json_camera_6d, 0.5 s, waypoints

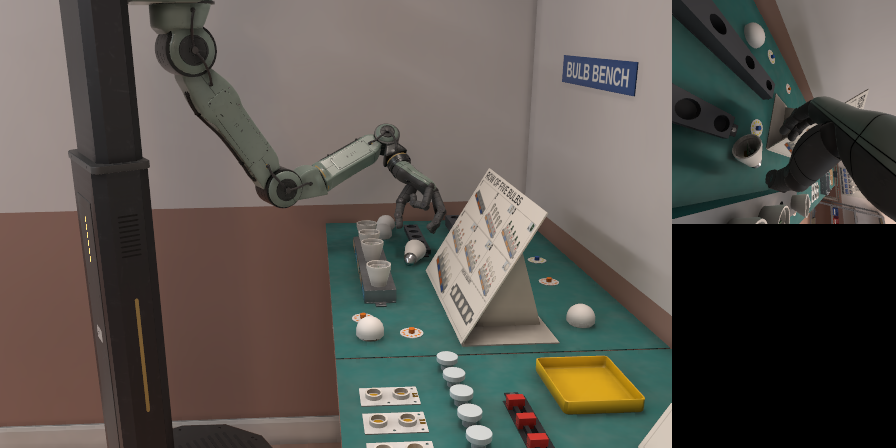R 208 0 1767, -22 93 -28, 91 9 -39, 68, tips 20 15 149, 30 102 150, 8 101 150, -13 49 78. Base. Camera 593, -2 -96 -28
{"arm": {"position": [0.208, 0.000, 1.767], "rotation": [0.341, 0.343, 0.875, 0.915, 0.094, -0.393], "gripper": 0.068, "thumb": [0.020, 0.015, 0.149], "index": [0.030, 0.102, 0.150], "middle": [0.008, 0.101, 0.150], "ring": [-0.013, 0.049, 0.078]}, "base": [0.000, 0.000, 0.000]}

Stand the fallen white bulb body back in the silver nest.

{"arm": {"position": [0.213, 0.022, 1.785], "rotation": [0.225, 0.679, 0.699, 0.918, 0.093, -0.385], "gripper": 0.071, "thumb": [0.020, 0.011, 0.149], "index": [0.031, 0.101, 0.150], "middle": [0.008, 0.102, 0.150], "ring": [-0.013, 0.049, 0.080]}, "base": [0.000, 0.000, 0.000]}
